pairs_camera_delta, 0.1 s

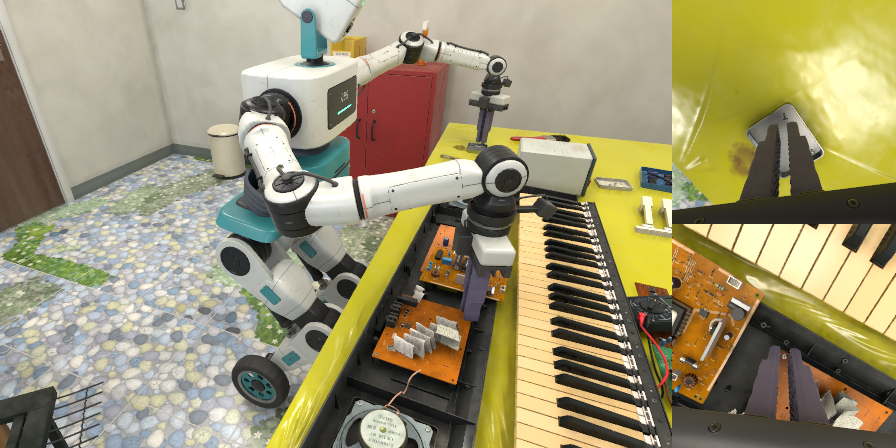R 233 149 705, 0 87 50, -5 50 -86, 11. L 542 -315 1510, -1 87 50, 67 37 -64, 10. Base. Camera 516, 0 -87 -50

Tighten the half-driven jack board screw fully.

R: position x=+0 y=+0 z=+0 rotation rx=+0.0 ry=+0.0 rz=-0.1 | L: position x=+2 y=+6 z=+0 rotation rx=+0.0 ry=+3.7 rz=+1.6 | base forward=+0 left=+0 turn_left=+0.0
